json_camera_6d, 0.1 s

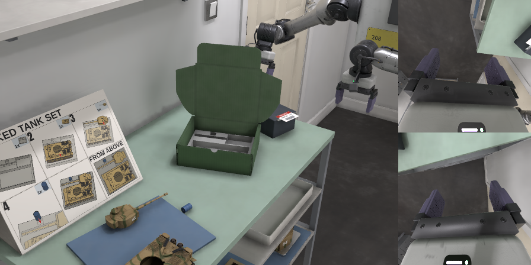R 239 -239 1899, -21 95 24, -79 -31 53, 94. L 514 -98 1524, -1 87 49, -79 -31 53, 94. Base. Camera 832, 1 -87 -49
{"right": {"position": [0.239, -0.239, 1.899], "rotation": [-0.575, 0.078, -0.814, -0.790, -0.310, 0.529], "gripper": 0.094}, "left": {"position": [0.514, -0.098, 1.524], "rotation": [-0.614, 0.384, -0.690, -0.789, -0.309, 0.530], "gripper": 0.094}, "base": [0.000, 0.000, 0.000]}

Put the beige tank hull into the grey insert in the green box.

{"right": {"position": [0.238, -0.239, 1.898], "rotation": [-0.575, 0.080, -0.814, -0.790, -0.311, 0.528], "gripper": 0.094}, "left": {"position": [0.513, -0.098, 1.523], "rotation": [-0.614, 0.384, -0.690, -0.789, -0.310, 0.530], "gripper": 0.094}, "base": [0.032, 0.002, -0.045]}
